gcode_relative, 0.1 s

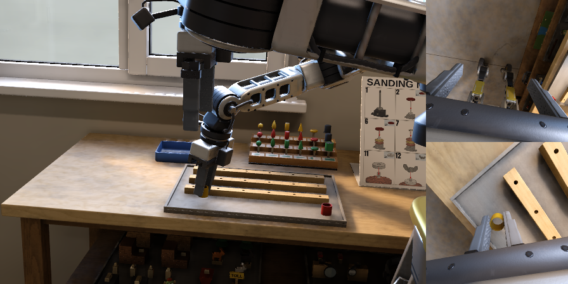R 452 -317 46, 19 -7 -98, -38 -93 0, 22. L 399 64 314, 0 0 -100, 0 -100 0, 110. Base. Camera 259 846 502, 14 -95 -28, -99 -16 4

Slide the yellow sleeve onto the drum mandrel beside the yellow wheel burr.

T1 G91 G1 X-3.6 Y-7.0 Z18.6 A-0.1 B0.0 C-1.4 S18.2
